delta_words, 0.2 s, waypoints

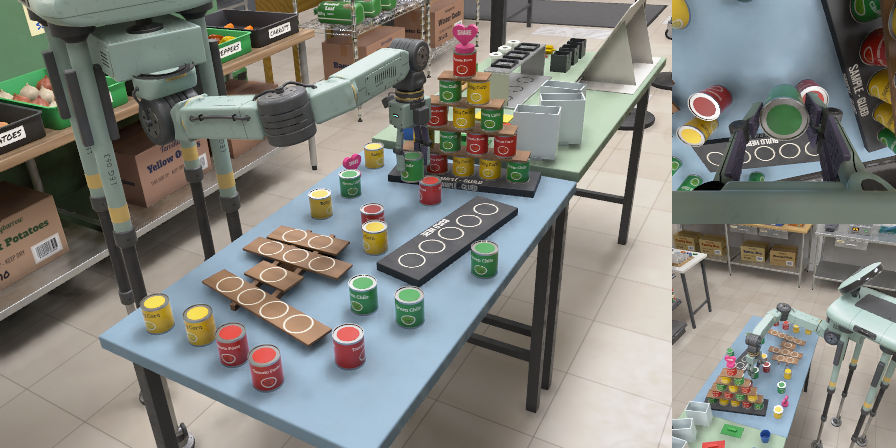R 125 646 1450, 0 100 0, 80 0 60, 52. Base. Camera 769, -4 48 87, 100 8 0

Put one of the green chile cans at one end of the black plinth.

R right 18 up 5 near 9 cw 10 close 9 B500500500
